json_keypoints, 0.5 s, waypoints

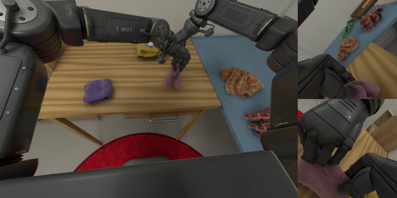R 574 -181 913, 0 -9 -100, 1 100 -9, 6, tips 13 26 105, 18 45 106, 3 44 106, -11 39 102, -24 40 92. L 488 -179 913, 10 -10 -99, 2 99 -10, 7, tips 11 -22 105, 19 -41 105, 3 -42 107, -11 -40 103, -24 -40 92. Base. Head -6 57. Camera 124 -8 1264, 53 -5 -84, -10 -100 0
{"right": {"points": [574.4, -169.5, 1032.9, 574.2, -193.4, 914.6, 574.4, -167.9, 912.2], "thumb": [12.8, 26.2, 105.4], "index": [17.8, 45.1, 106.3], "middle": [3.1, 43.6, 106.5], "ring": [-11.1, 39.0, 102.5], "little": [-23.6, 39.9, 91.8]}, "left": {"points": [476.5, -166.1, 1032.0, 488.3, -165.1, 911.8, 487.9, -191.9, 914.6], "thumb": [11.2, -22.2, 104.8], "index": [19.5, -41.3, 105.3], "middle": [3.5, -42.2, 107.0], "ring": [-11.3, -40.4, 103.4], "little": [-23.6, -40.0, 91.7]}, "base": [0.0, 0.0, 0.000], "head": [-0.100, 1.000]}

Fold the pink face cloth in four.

{"right": {"points": [574.9, -170.4, 1033.1, 574.4, -190.9, 914.4, 574.6, -170.7, 912.7], "thumb": [15.8, 55.3, 93.2], "index": [16.1, 28.3, 99.0], "middle": [4.0, 34.4, 102.0], "ring": [-10.9, 38.3, 102.2], "little": [-23.3, 40.6, 91.8]}, "left": {"points": [476.4, -167.2, 1032.1, 488.0, -168.2, 912.3, 487.6, -188.7, 914.2], "thumb": [15.1, -51.5, 93.9], "index": [15.4, -27.0, 98.9], "middle": [4.2, -31.4, 100.9], "ring": [-10.6, -38.1, 102.4], "little": [-23.5, -40.7, 91.7]}, "base": [0.0, -0.6, 0.000], "head": [-0.100, 0.998]}
